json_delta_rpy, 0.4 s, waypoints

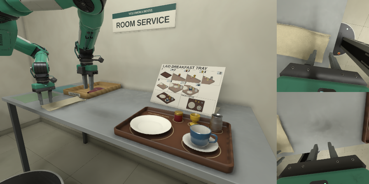R 342 -368 162, 0 1 -100, 0 -100 -1, 35. L 261 -64 47, -1 0 -100, -100 0 1, 44. Base. Camera -182 -993 335, 83 49 -25, 51 -86 0

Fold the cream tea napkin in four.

{"left": {"position": {"x": -0.9, "y": 0.8, "z": -12.2}, "rotation": {"roll": -0.1, "pitch": 0.0, "yaw": 0.0}}, "base": {"forward": 0.1, "left": -0.1, "turn_left": 0.0}}
